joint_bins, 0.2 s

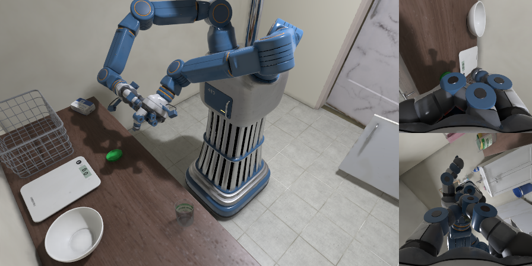R joints 26 72 31 70 43 66 82, 577 3 204, -1 100 0, -49 0 -87, 0, tips 0 -10 115, 16 0 115, -18 24 118. L joints 25 62 49 110 38 -65 103, 620 78 179, 83 6 -55, 55 0 83, 0, tips 0 20 119, 15 11 51, -15 6 45. Torso joints 261. Camera 873 632 736, -48 -52 -71, -74 67 1

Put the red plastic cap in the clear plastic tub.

137 131 145 131 112 121 49 0 128 128 128 128 128 128 128 127 128 127 126 129 124 144 133 118 14 128 128 128 128 128 128 128 128 128 128
